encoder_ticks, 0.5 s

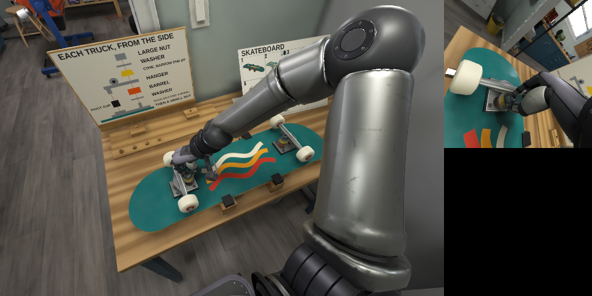R joints 141 26 16 121 24 -6 -88, 443 -68 125, 0 0 -100, 56 83 0, 7, tips 12 24 105, 13 51 106, 5 37 63, -9 34 56. Torso joints 791. Base. Head -25 52. Camera 119 -33 636, 56 -26 -79, -42 -91 0
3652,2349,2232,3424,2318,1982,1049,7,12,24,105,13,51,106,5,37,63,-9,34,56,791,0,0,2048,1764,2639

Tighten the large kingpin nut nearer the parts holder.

3633,2226,2388,3523,2755,2577,1460,0,14,41,100,15,37,100,5,37,58,-9,34,52,791,0,0,2048,1765,2638
